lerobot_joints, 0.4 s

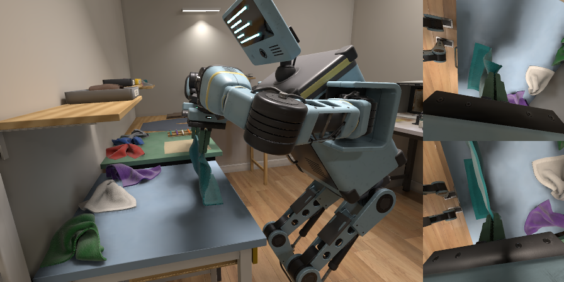R joints 123 36 -70 118 -88 94 -9, 463 -96 947, 16 21 -96, 99 0 16, 3. L joints 128 32 -76 116 92 -96 -7, 464 89 948, 17 -10 -98, 99 0 17, 2. Torso joints 309. Base. Camera 570 818 1162, -18 -95 -25, -98 19 -5
{"right_j1.pos": 123.1, "right_j2.pos": 36.3, "right_j3.pos": -70.1, "right_j4.pos": 117.8, "right_j5.pos": -88.2, "right_j6.pos": 93.9, "right_j7.pos": -9.5, "right_grip.pos": 3, "left_j1.pos": 128.2, "left_j2.pos": 32.3, "left_j3.pos": -75.6, "left_j4.pos": 115.8, "left_j5.pos": 92.1, "left_j6.pos": -96.4, "left_j7.pos": -6.6, "left_grip.pos": 2, "t1.pos": 309.1, "forward.pos": 0.0, "left.pos": 0.0, "turn_left.pos": 0.0}

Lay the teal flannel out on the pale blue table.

{"right_j1.pos": 120.6, "right_j2.pos": 35.6, "right_j3.pos": -72.0, "right_j4.pos": 113.7, "right_j5.pos": -92.6, "right_j6.pos": 91.7, "right_j7.pos": -13.8, "right_grip.pos": 5, "left_j1.pos": 125.6, "left_j2.pos": 31.8, "left_j3.pos": -77.5, "left_j4.pos": 111.8, "left_j5.pos": 87.7, "left_j6.pos": -94.3, "left_j7.pos": -10.8, "left_grip.pos": 0, "t1.pos": 309.1, "forward.pos": 0.0, "left.pos": 0.0, "turn_left.pos": 0.0}
